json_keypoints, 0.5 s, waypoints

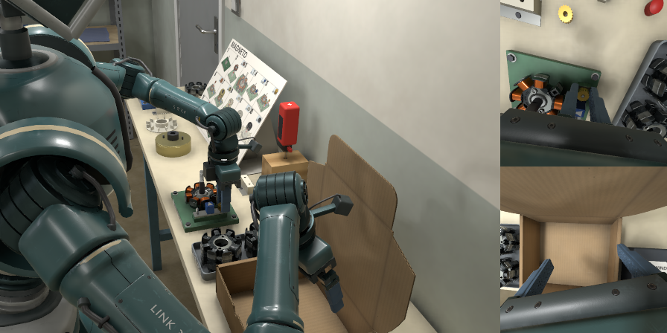R 417 -178 149, 36 10 -93, 26 -97 0, 110. L 392 230 46, 0 0 -100, 0 -100 0, 20. Base. Camera 95 -741 720, 30 82 -49, 94 -33 3
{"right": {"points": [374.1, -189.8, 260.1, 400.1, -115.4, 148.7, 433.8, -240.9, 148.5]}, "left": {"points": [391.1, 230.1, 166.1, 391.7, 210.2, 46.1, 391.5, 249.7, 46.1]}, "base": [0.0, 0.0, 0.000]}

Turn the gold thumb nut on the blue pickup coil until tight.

{"right": {"points": [374.1, -189.8, 260.1, 400.1, -115.3, 148.7, 433.9, -240.9, 148.5]}, "left": {"points": [389.7, 227.4, 166.6, 382.4, 217.0, 46.5, 398.4, 239.2, 46.7]}, "base": [0.1, 0.0, 0.000]}
